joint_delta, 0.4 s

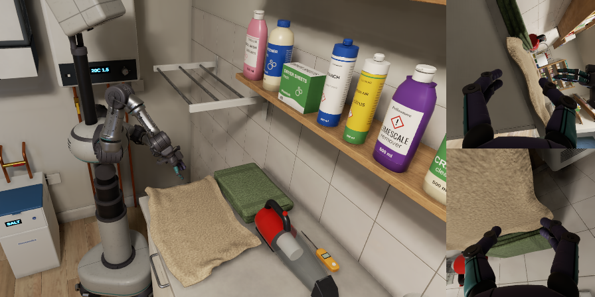R joints 169 -4 -41 133 57 -26 -154, 273 -329 90, 45 -11 -88, 37 93 8, 48, tips 0 -30 96, 8 29 97, -8 29 97. L joints 51 9 103 101 6 22 16, 321 -176 23, 38 -92 -8, -43 -25 87, 45, tips 0 29 96, 8 -28 97, -8 -28 97. Torso joints 275. Camera -66 -1328 843, 40 76 -51, 90 -43 6

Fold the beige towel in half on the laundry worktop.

R397378537487408486585486t500508500i500493500m500493500 L500500500500500500500501t500500500i500500500m500500500
